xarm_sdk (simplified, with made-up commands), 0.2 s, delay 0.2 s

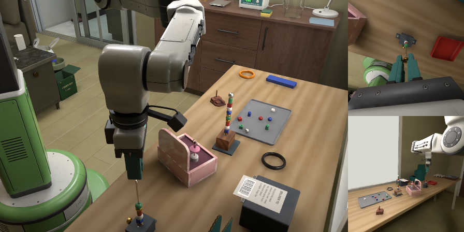R 182 -613 976, 0 0 -100, -44 -90 0, 13. Base. Camera 59 -1052 1413, 36 75 -56, 90 -43 0
arm.set_servo_cartesian([182.3, -613.4, 976.2, -179.8, -0.2, -26.0])
arm.set_gripper_position(118)
base.move(0.0, 0.0, 0.0)

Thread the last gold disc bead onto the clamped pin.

arm.set_servo_cartesian([182.8, -613.9, 969.5, -179.9, -0.2, -26.0])
arm.set_gripper_position(88)
